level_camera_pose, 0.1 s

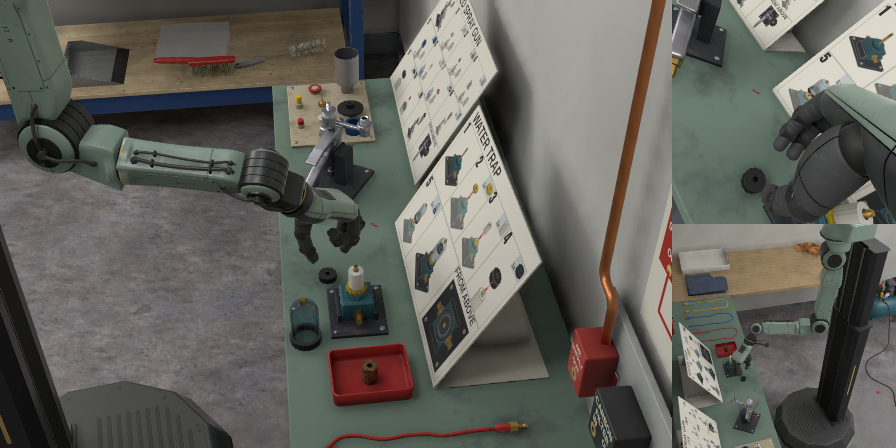R -52 1148 1288, 0 100 0, 82 0 57, 41, tips 19 26 148, 30 86 149, 8 87 150, -14 49 79. Camera 1226, -2 65 76, 100 3 0
R487787572500600500582500557041t500500500i500500500m500500500r500500500

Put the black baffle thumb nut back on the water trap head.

R486792573500600501569499573042m500499500
